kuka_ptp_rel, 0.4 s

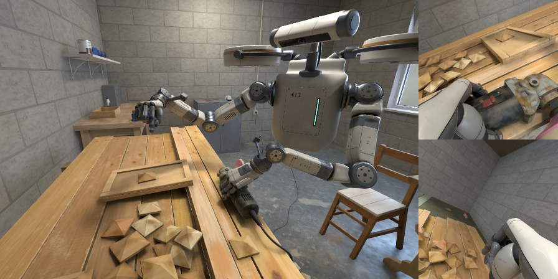R joints 16 53 30 84 96 -71 -38, 487 -409 1143, 52 37 -77, 74 25 62, 0, tips 21 44 80, 17 48 125, 6 43 75, -10 40 66, -22 39 60. L joints 31 5 -64 100 31 -65 31, 316 -176 898, -24 -25 -94, -69 72 -1, 59, tips 15 -7 125, 20 -82 125, 4 -82 125, -13 -81 122, -28 -96 107. Torso joints 641. Camera 926 92 1317, -81 -50 -31, -53 85 0

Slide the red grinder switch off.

R: PTP_REL {A1 0.04, A2 0.00, A3 -0.03, A4 -0.10, A5 0.03, A6 -0.01, A7 -0.07}
R: GRIP(0.6)
L: PTP_REL {A1 -0.64, A2 0.09, A3 -0.36, A4 -0.63, A5 -0.49, A6 0.99, A7 -0.27}
L: GRIP(44.7)
L: SET_thumb({thumb_x -0.9, thumb_y 17.8, thumb_z 4.9})
L: SET_index({index_x -0.6, index_y -8.6, index_z 1.4})
L: SET_middle({middle_x -0.7, middle_y -5.6, middle_z 1.0})
L: SET_ring({ring_x -0.3, ring_y -2.2, ring_z 0.1})
